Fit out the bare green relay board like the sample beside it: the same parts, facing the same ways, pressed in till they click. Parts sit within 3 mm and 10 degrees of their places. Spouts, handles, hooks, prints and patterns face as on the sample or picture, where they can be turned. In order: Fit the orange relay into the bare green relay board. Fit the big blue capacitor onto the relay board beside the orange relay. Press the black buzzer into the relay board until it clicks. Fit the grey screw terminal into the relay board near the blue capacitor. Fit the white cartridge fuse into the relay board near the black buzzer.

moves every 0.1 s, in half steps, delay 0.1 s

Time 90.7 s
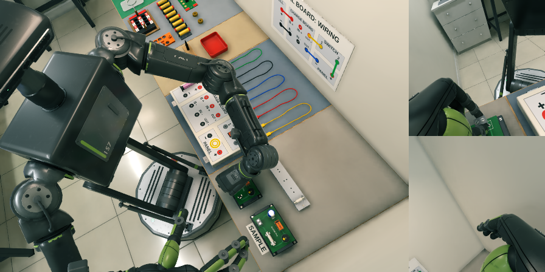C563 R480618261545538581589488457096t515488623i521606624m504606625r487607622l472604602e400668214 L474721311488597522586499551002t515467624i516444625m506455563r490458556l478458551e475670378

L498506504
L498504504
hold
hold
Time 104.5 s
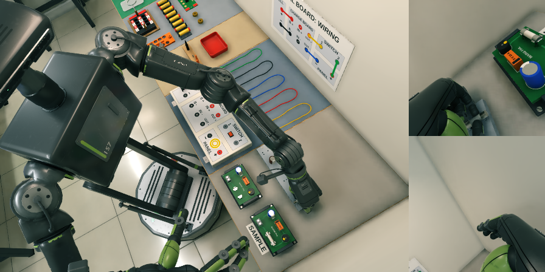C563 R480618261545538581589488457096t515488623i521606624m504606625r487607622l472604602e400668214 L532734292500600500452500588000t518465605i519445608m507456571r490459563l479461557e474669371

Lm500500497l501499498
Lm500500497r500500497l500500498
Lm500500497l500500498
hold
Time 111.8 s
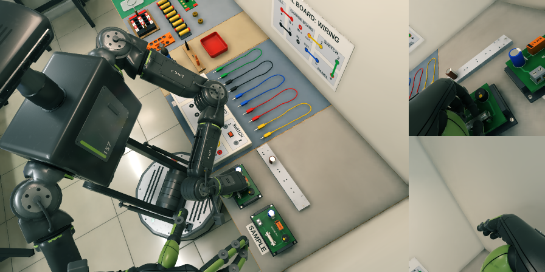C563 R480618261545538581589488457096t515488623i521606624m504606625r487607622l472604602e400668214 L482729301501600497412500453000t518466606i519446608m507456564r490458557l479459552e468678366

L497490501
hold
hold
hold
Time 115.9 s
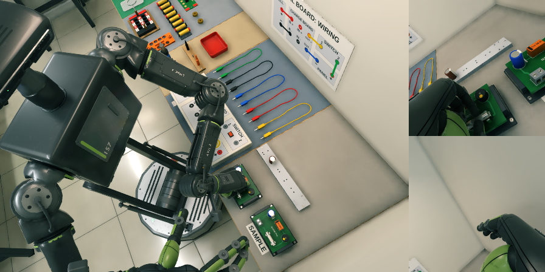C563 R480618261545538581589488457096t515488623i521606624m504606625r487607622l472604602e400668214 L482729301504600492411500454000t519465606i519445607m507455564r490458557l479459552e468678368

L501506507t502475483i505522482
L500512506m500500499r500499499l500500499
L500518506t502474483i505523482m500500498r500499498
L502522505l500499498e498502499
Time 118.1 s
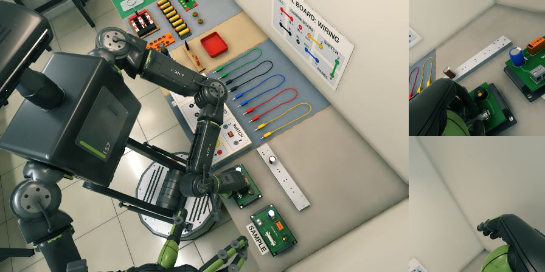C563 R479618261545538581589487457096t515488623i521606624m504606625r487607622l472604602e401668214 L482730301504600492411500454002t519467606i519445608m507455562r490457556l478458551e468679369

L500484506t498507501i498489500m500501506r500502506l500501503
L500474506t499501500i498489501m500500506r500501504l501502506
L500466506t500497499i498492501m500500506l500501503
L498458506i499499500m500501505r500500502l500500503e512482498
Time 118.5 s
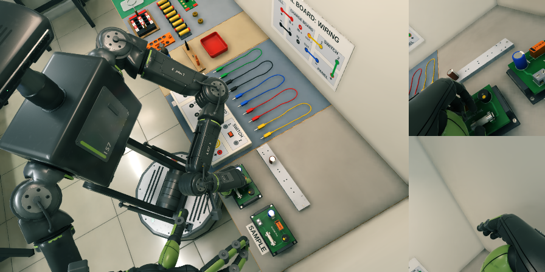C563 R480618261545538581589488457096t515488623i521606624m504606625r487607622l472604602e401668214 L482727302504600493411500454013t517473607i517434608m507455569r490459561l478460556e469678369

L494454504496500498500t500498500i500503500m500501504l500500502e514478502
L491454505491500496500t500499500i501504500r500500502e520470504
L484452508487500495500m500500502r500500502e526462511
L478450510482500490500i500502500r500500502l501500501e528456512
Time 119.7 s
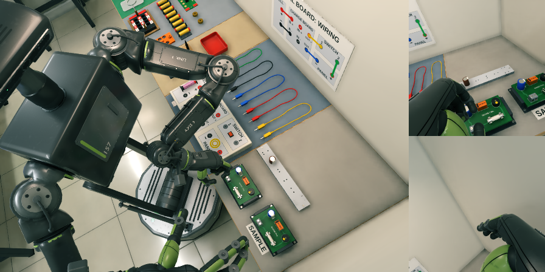C563 R480618261545538581589488457096t515488623i521606624m504606625r487607622l472604602e400668214 L470704305519591463411500454008t518469606i518437608m507456575r490460566l479460560e480659373

hold
hold
hold
hold
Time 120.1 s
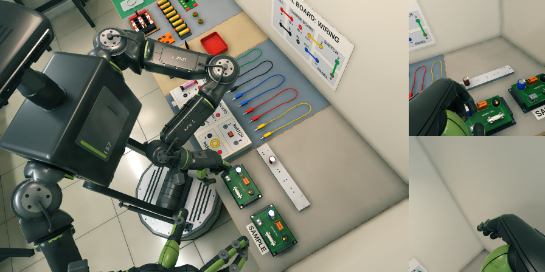C563 R480618261545538581589488457096t515488623i521606624m504606625r487607622l472604602e400668214 L470704305519591463411500454008t518469606i518437608m507456575r490460566l479460560e480658373

hold
hold
hold
hold
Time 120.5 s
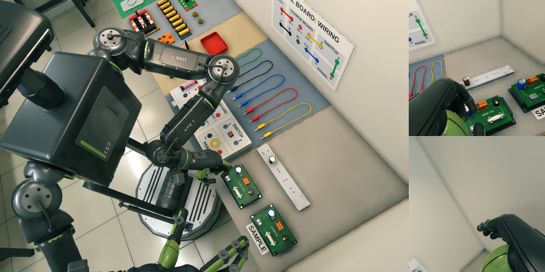C563 R480618261545538581589488457096t515488623i521606624m504606625r487607622l472604602e400668214 L470704305519591463411500454008t518469606i518437608m507456575r490460566l479460560e480658373

done
